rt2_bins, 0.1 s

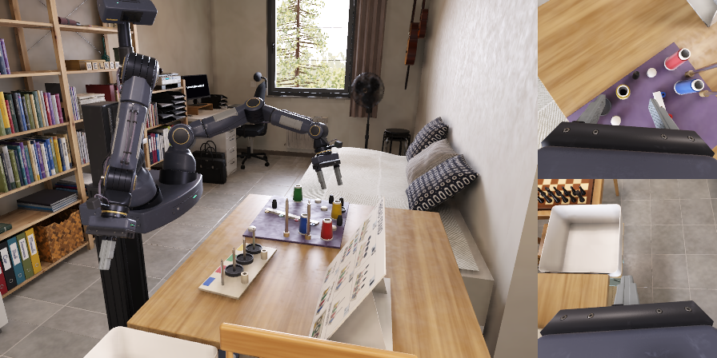R 227 -542 955, 6 -53 -85, -99 -10 0, 0. L 709 218 969, 32 -28 -91, -64 -77 0, 78. Base. Camera 865 -1249 1465, -26 91 -31, 96 28 0

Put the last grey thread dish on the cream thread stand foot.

0 128 128 128 128 128 128 254 133 140 115 127 126 128 75 128 128 128
